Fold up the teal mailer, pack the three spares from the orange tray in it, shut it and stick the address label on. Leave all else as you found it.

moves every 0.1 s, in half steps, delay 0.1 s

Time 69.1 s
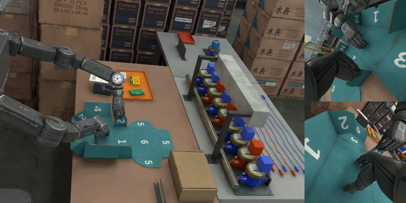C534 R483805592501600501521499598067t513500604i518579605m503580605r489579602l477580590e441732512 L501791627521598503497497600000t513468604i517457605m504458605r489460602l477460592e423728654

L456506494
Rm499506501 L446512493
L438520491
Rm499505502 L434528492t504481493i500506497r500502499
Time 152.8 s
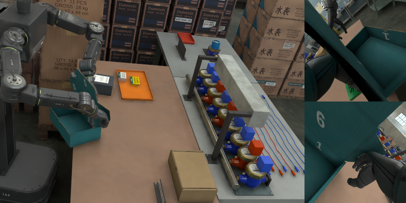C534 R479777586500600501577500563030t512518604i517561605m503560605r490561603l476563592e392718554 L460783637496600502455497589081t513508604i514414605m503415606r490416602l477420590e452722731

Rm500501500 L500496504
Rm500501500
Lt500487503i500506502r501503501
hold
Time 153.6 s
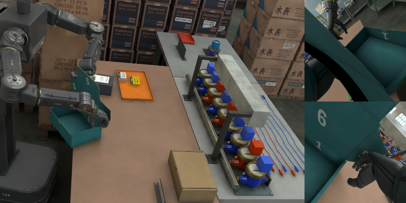C534 R479777586500600501577500563030t512518604i517561605m503561605r490561603l476563592e392718554 L460783637497600502455497589081t513508604i514414605m503415606r490417602l477419589e452722731

L521494522
L523490530
L524488539
L526482554
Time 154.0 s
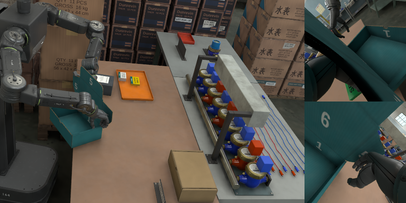C534 R479777586500600501577500563030t512518604i517561605m503560605r490561603l476563592e392718554 L463782640497600501455497589081t513508604i514414605m503415605r490416602l477419589e452721734

L524478570500498500500e497474560
L517476588499494498500
R498498504 L507478606499490498500
L497484621501486497500t501488503i499506502r501502500
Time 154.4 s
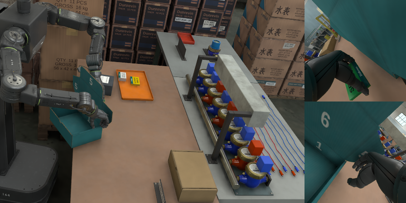C534 R479777586500600501577500563030t512518604i517561605m503560605r490561603l476563592e392718554 L468780649497600501454498589081t513508604i514414605m503415605r490416602l477419589e451718743

L489488631501484497500
L484492637501482497500
L480494639499482498500e442492623
L480496639499480498500e434486621
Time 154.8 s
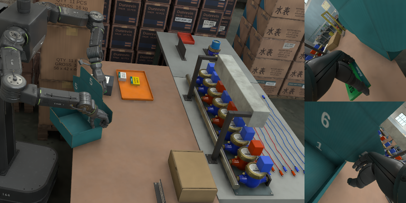C534 R479777586500600501577500563030t512518604i517561605m503560605r490561603l476563592e392718554 L467777668499600501447499585081t515508604i514414605m503415605r491417602l477419589e446717761

L480496639499480498500
L481496641499480498500
L481496634501480497500t499487503m501504501r500502500
L484496599
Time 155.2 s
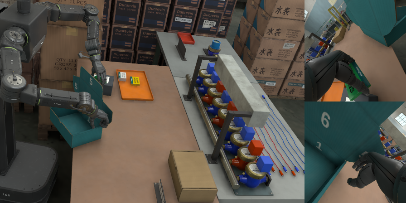C534 R479777586500600501577500563030t512518604i517561605m503560605r490561603l476563592e392718554 L465777690500600499439501579081t515508604i514414605m503416605r491417602l477419589e435715780

L489498558
hold
hold
hold
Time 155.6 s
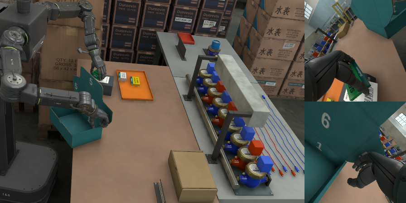C534 R479777587500600500577500563030t512518604i517561605m503560605r490561603l476563592e392718554 L463777702502600500434501575081t514509604i514414605m504416606r491417602l477419589e426714789

hold
R479498508500502500500
R461500517 Lt498486503i500505501m501504500r501502500
R444504532499504498500
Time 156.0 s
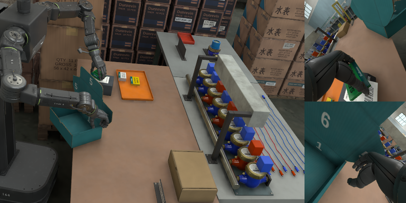C534 R479777587500600501577500563030t512518604i517561605m503560605r490561603l476563592e391718554 L463777702501600500434501575081t514509604i514414605m504416606r491417602l477419589e426714790

R436504549
R428506566
R424508579500502500500
R423510588
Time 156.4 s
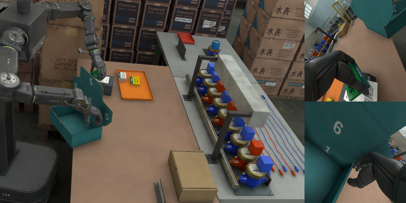C534 R470777593500600500579500562030t512518604i517561605m503560605r490561603l476563592e385716552 L463777702501600500434501575081t513509604i514415605m504416606r491417602l477419589e426714790

R424514589501502502500 Lt501486503i500504501m500503500r500503501
R427520587
R429528584
R434538580 Lr500501500
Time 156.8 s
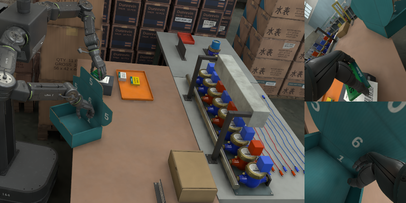C534 R459780606500600500579500561030t512518604i517561605m503560605r490561603l476563592e381716551 L463777702501600500434501575081t514509604i514415605m504416606r491418602l477419589e426714790

R440544577
R448552568
R457556560
R470562547
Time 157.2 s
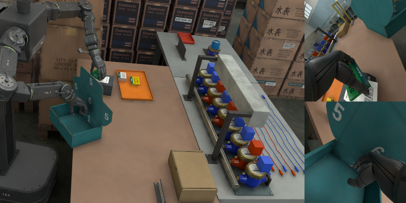C534 R449786618500600500579500561030t512518604i517561605m503560605r490561603l476563592e382719552 L463777702501600500434501575081t514509604i514415605m504416606r491417602l477419589e426714790

R482564535
R495560526e526534515
R504552521
R513536520
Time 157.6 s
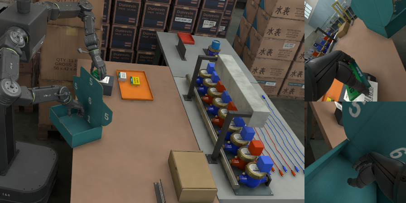C534 R446796624499600500579500561030t512518604i517561605m503560605r490561603l476563592e385726554 L463777702501600500434501575081t514509604i514415605m504416606r491417602l477419589e426714790

R517524520499502498500
R521512522499504498500
R526506524499508498500
R533502527500512500500
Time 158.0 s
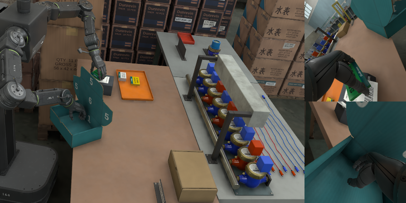C534 R449801627500600500580500560030t512518604i517561605m503560605r490561603l476563592e389730556 L463777702501600500434501575081t514509604i514415605m504416606r491417602l477419589e426714789

R539500532500516500500m500501500
R546498537500520500500
R550498540500522500500
R554498542499524498500
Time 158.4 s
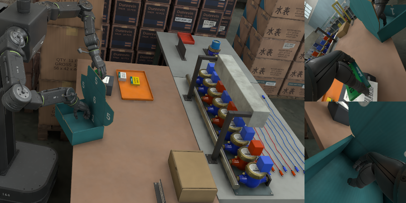C534 R454802632500600500584500554030t512518604i517561605m503560605r490561603l476563592e395734560 L463777702501600500434501575081t514509604i514415605m504416606r491417602l477419589e426714789

R552498543499524498500
R547498539499522498500
R542498533500518500500
R528498523500512500500
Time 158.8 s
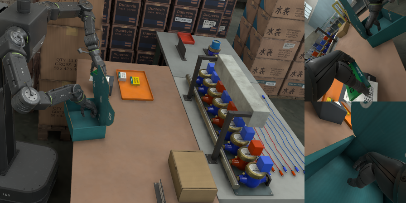C534 R463802638500600500590500543030t512518604i517561605m503561605r490561603l476563592e402740566 L463777702501600500434501575081t514509604i514415605m504416606r491417602l477419589e426714789

hold
hold
hold
hold
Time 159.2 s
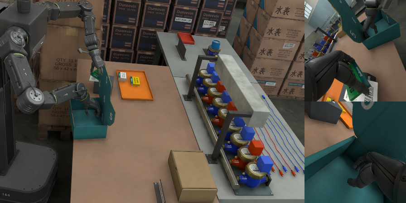C534 R466801641499600500592501538030t512518604i517561605m503561605r490561603l476563592e405742569 L463777702501600500434501575081t514509604i514414605m504416606r491417602l477419589e426714790

R498498489500514500500 Lt500485503m501503500r501502500
R499498479500524500500
R504498476502524499500
R510500482499516498500
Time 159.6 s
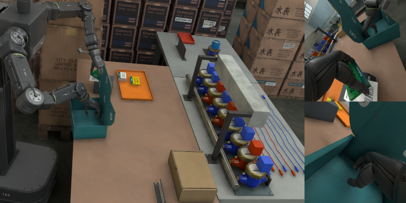C534 R467801639499600500595501532030t512518604i517561605m503561605r490561603l476563592e404742569 L463777702501600500434501575081t514509604i515414605m504416606r492417602l477419589e426714790

R518500496499510498500e514500508
R527500509499508498500
R536498520500510500500
R546498528500510500500
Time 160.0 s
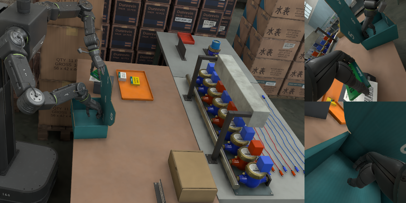C534 R470802638500600500597500525030t512518604i517561605m503561605r490561603l476563592e405743570 L463777702501600500434501575081t514509604i515414605m504416606r492417602l477419589e426714790

R552498534500512500500
R554498535500512500500
R553498536500514500500
R550498532500512500500
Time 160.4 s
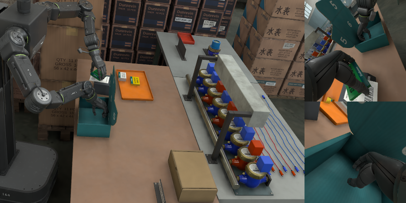C534 R478802643499600500598501519030t512518604i517561605m503561605r490561603l476563592e411745576 L463777702501600500434501575081t514509604i515414605m504416606r492417602l477419589e426714790

R543498528499512498500
R531496521
R507482507
R486462492502498499500
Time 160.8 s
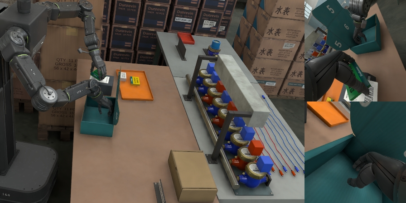C534 R485801647499600499599501514030t512518604i517561605m503561605r490561603l476563592e417747583 L463777702501600500434501575081t514509604i515414605m504416606r492417602l477419589e426714790

R471438476502492499500
R466418464500486500500e483450445
R468408449500480500500
R475408436500476500500
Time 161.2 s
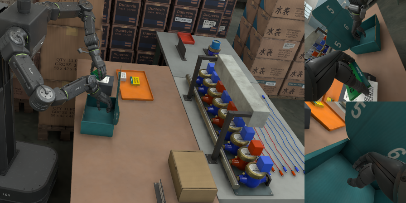C534 R481792644500600500598500518030t512518604i517561605m503561605r490561603l476563592e415743579 L463777702501600500434501575081t514509604i515414605m504416606r492417602l477419589e426714790

R481422416500474500500
R486440398500472500500
R490462381501472502500
R494476372501472502500
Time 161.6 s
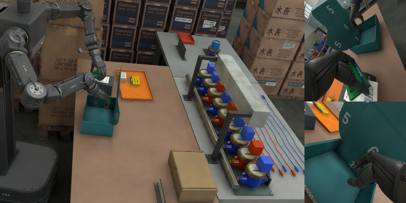C534 R478781631500600500595500531030t512518604i517561605m503561605r490561603l476563592e409733567 L463777702501600500434501575081t514509604i515414605m504416606r492417602l477419589e426714790

R497484366500472500500
R499486362500472500500
R499488362500472500500
R499488362500472500500
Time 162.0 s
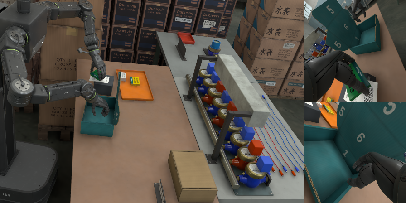C534 R478778611499600500589501546030t512518604i517561605m503561605r490561603l476563592e398725558 L463777702501600500434501575081t514509604i515414605m504416606r492417602l477419589e426714790

R499488362499472498500
R499490369501474497500
R498490405501480497500
R497494445 Lt501486503m501504500
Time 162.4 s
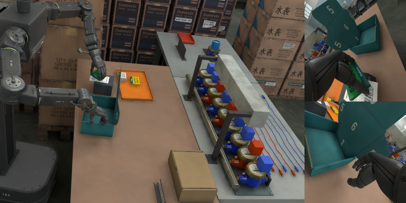C534 R478777589500600500582500558030t512518604i517561605m503561605r490561603l476563592e391721554 L463777702501600500434501575081t514509604i515414605m504416606r492417602l477419589e426714790

hold
hold
hold
hold
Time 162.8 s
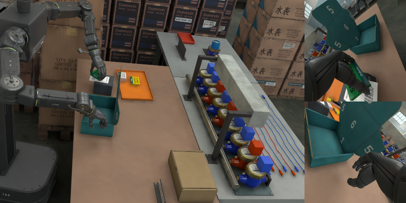C534 R478777585500600500579500561030t512518604i517561605m503561605r490561603l476563592e389720554 L463777702501600500434501575081t516509604i515414605m505416606r492417602l477419589e426714790

L512498462498520501500
L525498423498540501500
L539496391498556501500
L542496378500562500500e593478388
L542496373500562500500
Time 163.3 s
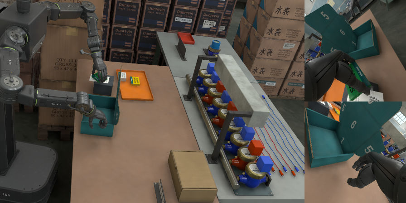C534 R478776585500600500579500561030t512518604i517561605m503561605r490561603l476563592e389720554 L466777694500600500447500585081t516509604i515414605m505416606r492417602l477419589e433713783

L536496372500560500500
L530496373499552498500
L524498375497544499500
L519500375497538499500
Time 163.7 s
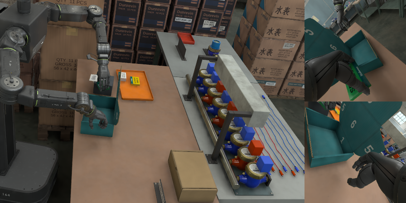C534 R478777585500600500579500561030t512518604i517561605m503561605r490561603l476563592e389720554 L473777674500600501476499597081t516509604i515414605m505416606r492417602l477419589e446711764

L515504380497532499500t499485503e531528380
L511514392499528498500e521532389
L507530409499522498500e512536398
L505552436499516498500e503548421
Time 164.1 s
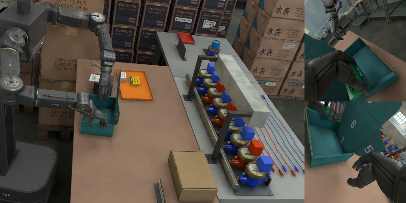C534 R478777585500600500579500561030t512518604i517561605m503561605r490561603l476563592e389720554 L476777655499600500495500600081t515509604i515414605m505416606r492417602l477419589e451715746

L502574461e497554441
L499588484
L499594494
L497584499
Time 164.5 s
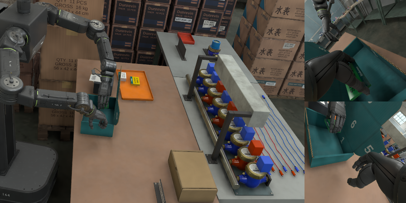C534 R478777585500600500579500561030t512518604i517561605m503561605r490561603l476563592e389720554 L477787646500600500502500600081t515508604i515414605m505416606r492417602l477419589e451722735

L497572502
L497556502
L497544502
L497528502
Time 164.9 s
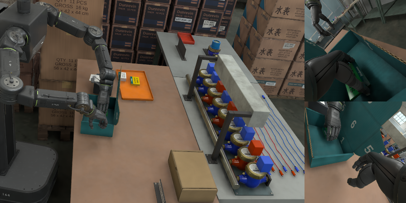C534 R478777585500600500579500561030t512518604i517561605m503561605r490561603l476563592e389720554 L477800646500600500502500600081t515509604i515414605m505416606r492417602l477419589e449730732

Lt498486503
hold
hold
hold
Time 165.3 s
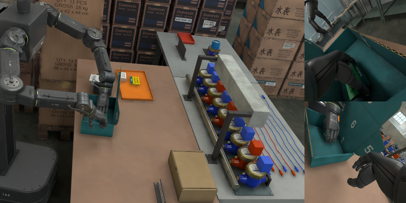C534 R478777585500600500579500561030t512518604i517561605m503561605r490561603l476563592e389720554 L477803646500600500502500600081t514509604i515414605m505416606r492417602l477419589e448733731

R474498495500512500500 Lt500493502i500502501m500502500r500501500
R452498487500522500500 Lt501500500i500499500m500501500r500501500
R450498488 Lt500501500m500499500r500499500l500499500
R465496493500514500500 L497496502t500501499i500499499m500498500r500498500l500498499
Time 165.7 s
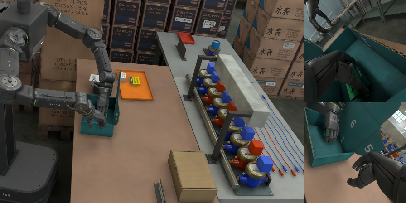C534 R476777584500600500582500557030t512518604i517561605m503561605r490561603l476563592e386719553 L477803646500600500502500600081t514510604i515413605m505415605r492417602l477419589e448733731

L499480503t500501499i500498499m500497500r500497500l500498499
L499458503t500502499i500496498m500497500r500497500l500497499e510472505
L499428503t500504498i501491496m500493497r499491498l499489494e516452511
L499404506t499503499i502490496r499491498
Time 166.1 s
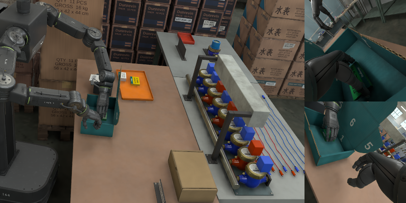C534 R471777583500600500585500552030t512518604i517561605m503561605r490561603l476563592e382717552 L477801646500600500502500600081t514512602i515414605m504413606r492414602l477417588e449731732

L497394518500492500500t499502499i502494497m499495498r498494498l500494496
L496396540500482500500
L498416577500466500500
L496440611498450501500i501497498e492428608
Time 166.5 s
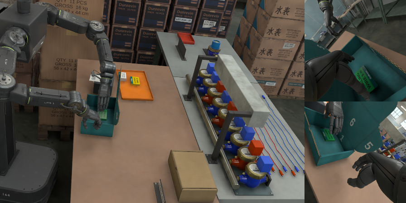C534 R471777583500600500585500552030t512518604i517561605m503561605r490561603l476563592e382717552 L477786648501600500499500600081t513515601i517409603m504406603r490406599l476408583e451721737

L493464638499436503500i501497498e475438631
L492478655499428503500
L492486662499422503500
L494490666498420501500
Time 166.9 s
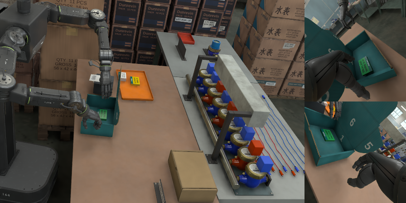C534 R472776583500600500585500552030t512518604i517561605m503561605r490561603l476563592e382717552 L477779667500600500469500595081t513514601i518410604m503406603r490405599l476408583e449711756

L500492664500420500500
L513494661500422500500
L535498655501426502500e431500587
L561504648501430502500
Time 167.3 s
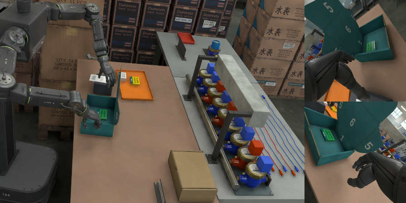C534 R471776583500600500585500552030t512518604i517561605m503561605r490561603l476563592e382717552 L477777691500600499433501574081t513515601i518410604m503406603r490406599l476408583e437711777

L584510641503434501500
L605516635502438499500
L614518632502440499500
L620518630502440499500
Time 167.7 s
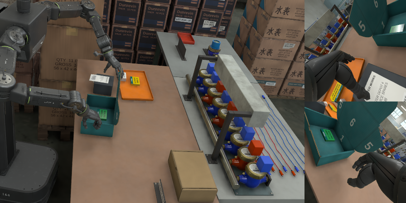C534 R471776583500600500585500552030t512518604i517561605m503561605r490561603l476563592e382717552 L488778713500600499411500546081t513515601i518410604m503406603r490405599l476408583e430711786

L620516630502440499500e513506487
Re504498500 L622516629502440499500e525506473
L622516629502440499500e532510464
L616514623502442499500e537512456
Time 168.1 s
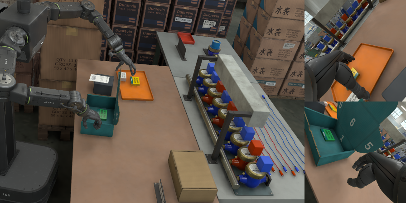C534 R471777583500600500585500552030t512518604i517561605m503561605r490561603l476563592e382717552 L507781733500600499401500515081t513515601i518410604m503406603r490405599l476408583e431713785

R498500501 L584512591502458499500
L547508553
hold
hold
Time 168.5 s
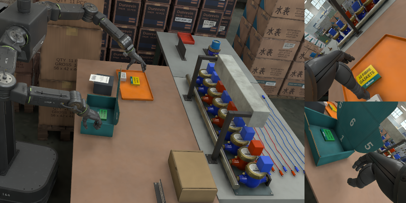C534 R472777583500600500585500552030t512518604i517561605m503561605r490561603l476563592e382716552 L522783748499600499400499491081t513515601i518410604m503406603r490405599l476408583e435714780

hold
hold
hold
hold
L498514501t500494503i500506502m500506503r500504503l500505503
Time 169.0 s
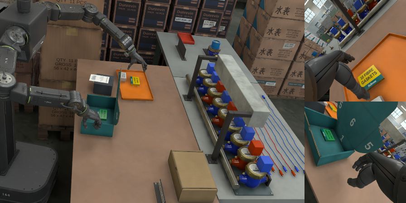C534 R471777583500600500585500552030t512518604i517561605m503561605r490561603l476563592e382716552 L523783749500600500401500489081t513515601i518410604m503406603r490405599l476408583e435714780

L498528501t500490503m500510502r500510503l500508505
L498542501t500494503i500505501m500505502l500504503
L500546500t500497501m500505500r500504501
L498550501r500502500l500501500
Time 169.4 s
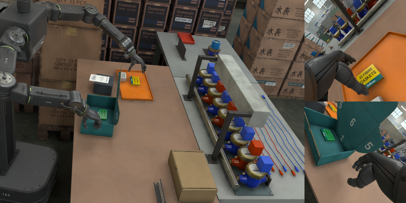C534 R471777583500600500585500552030t512518604i517561605m503561605r490561603l476563592e382716552 L523787749500600500401500489079t513508604i517418606m503414605r490414602l476414587e436716779

L497550499t500496501i500495499m500499500l500503501
L497554499t500491501i500496499m500500501l500502501
L497554499t500498500i500496499m500501500l500496498
L498558501t500499500i500497499m500501500l500500501
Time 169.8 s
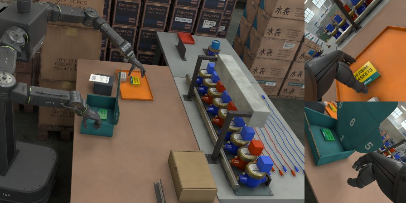C534 R472777583500600500585500552030t512518604i517561605m503561605r490561603l476563592e382716552 L523795749500600500401500489076t513504605i517417606m503414606r490416602l477416587e437720776

L497554499t500495501i500501500m500502500
L498540501t500502500i500500499m500501500
hold
L498508501i500498499
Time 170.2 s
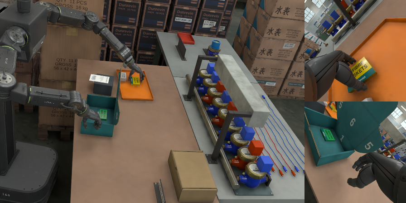C534 R472777583500600500585500552030t512518604i517561605m503561605r490561603l476563592e382716552 L523803749500600500401500489070t513501605i517420607m503416606r490416602l477416588e438725773

hold
hold
Lt500498500i501495499m500502500r500503500l500497499
Lt500496500i501497499m500504500r500505500l500499499
Lm500505500r500505500l500502501
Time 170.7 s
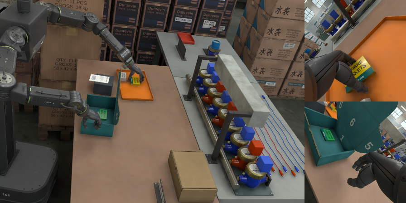C534 R471777583500600500585500552030t512518604i517561605m503561605r490561603l476563592e382716552 L523804749500600500401500489073t513504605i517420607m503417605r490417602l477415587e438726773

Lt500497500i500500499m500505500r500505500l500505502
Lt500497500i500502499m500505500r500505500l500505502
Lt500497500i500503500m500505500r500505500l500505502
Lt500497500i500504500m500505500r500505500l499505501
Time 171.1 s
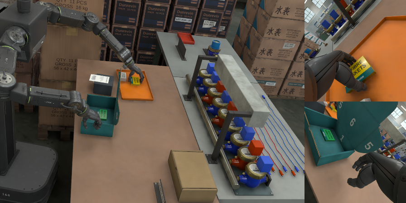C534 R471777583500600500585500552030t512518604i517561605m503561605r490561603l476563592e382716552 L523804749500600500401500489067t513500605i518419606m503422605r490423602l477422591e438726773

Lt500497500i500504500m500505500r500505500l499505500
Lt500497500m500505500r500505500
Lt500497500i500504500m500505500r500505500
Lt500502500i500504500m500505500r500499500l500503500
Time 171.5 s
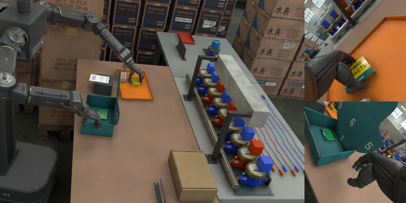C534 R471777583500600500585500552030t512518604i517561605m503561605r490561603l476563592e382716552 L523804749500600500401500489058t513497605i518424606m504427605r490429602l477430592e438726773

Li500504500m499500500l500506500
Li500504500m500499500
Lt499501500i500504500l500504500
Li500504500l500505500
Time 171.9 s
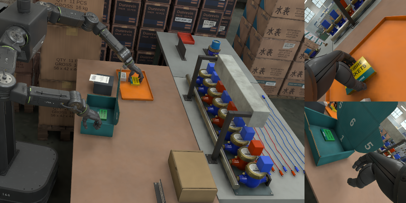C534 R471777583500600500585500552030t512518604i517561605m503561605r490561603l476563592e382716552 L523804749500600500401500489058t513499605i518428606m503429605r490428602l477435592e438726773

Lt500501500i500504500l500505500
Lt500497500i500501500m500501500l500496500
Lt501491501i500502500m500502500r500501500
Lt501486500i500505499m500504499
